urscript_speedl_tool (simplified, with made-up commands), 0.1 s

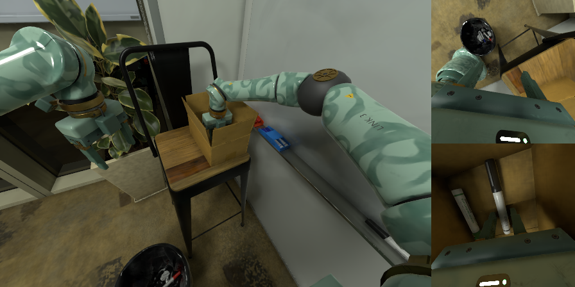R 2 413 494, -5 99 10, 91 0 41, 31. L -257 272 261, 0 100 0, 31 0 95, 82. Base. Head -20 43. Camera 1203, 0 68 73, 100 0 0

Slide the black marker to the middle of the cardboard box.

right: speedl(in_tool([-0.004, -0.002, 0.010, 0.00, 0.00, 0.00]), a=5)
right: rq_move(228)
left: speedl(in_tool([0.000, 0.000, 0.000, 0.00, 0.00, 0.00]), a=5)
left: rq_move(64)
set_base([0.000, 0.000, 0.00])
set_head([0.00, 0.00])
